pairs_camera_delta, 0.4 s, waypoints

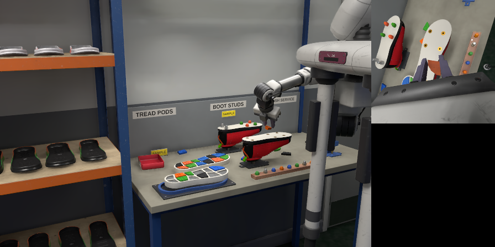R 394 3 1612, 29 61 74, 80 28 -54, 29. Base. Camera 597, -2 -97 -23

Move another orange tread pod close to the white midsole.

position x=-130 y=+17 z=-49 rotation rx=+4.7 ry=-25.4 rz=+3.3 grip=-10 | base forward=+0 left=+0 turn_left=+0.0
